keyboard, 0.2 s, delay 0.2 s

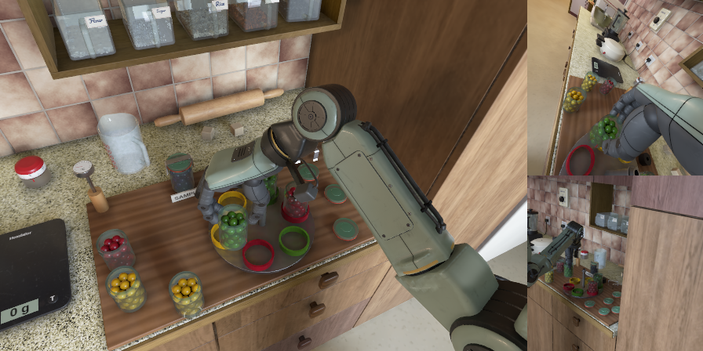R -35 501 375, -1 100 0, -99 -1 14, 45, tips 19 23 149, 31 89 150, 8 86 149, -14 51 68. Base. Camera 654, 3 73 69, 100 -4 0

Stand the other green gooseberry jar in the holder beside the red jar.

> d44 f8 w9 x15
